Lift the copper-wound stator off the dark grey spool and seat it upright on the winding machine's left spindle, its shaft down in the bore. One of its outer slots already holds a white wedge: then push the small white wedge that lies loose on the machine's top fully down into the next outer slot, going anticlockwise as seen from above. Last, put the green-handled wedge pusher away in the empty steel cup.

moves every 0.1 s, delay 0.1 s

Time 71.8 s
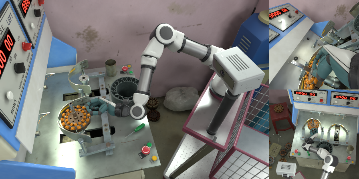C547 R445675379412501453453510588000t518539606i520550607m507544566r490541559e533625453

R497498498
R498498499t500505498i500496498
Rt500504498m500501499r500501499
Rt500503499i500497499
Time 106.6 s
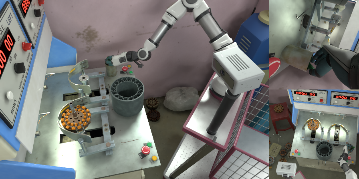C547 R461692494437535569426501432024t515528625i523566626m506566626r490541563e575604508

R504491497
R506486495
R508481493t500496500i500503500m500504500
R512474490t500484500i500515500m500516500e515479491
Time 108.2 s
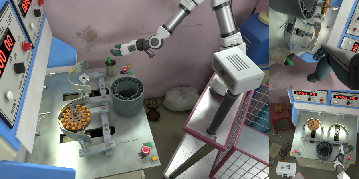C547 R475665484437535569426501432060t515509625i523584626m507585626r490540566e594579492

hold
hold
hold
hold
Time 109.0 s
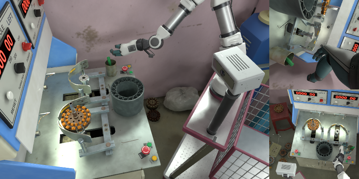C547 R475665484437535569426501432060t515509625i523584626m507585626r490540566e594579492

done
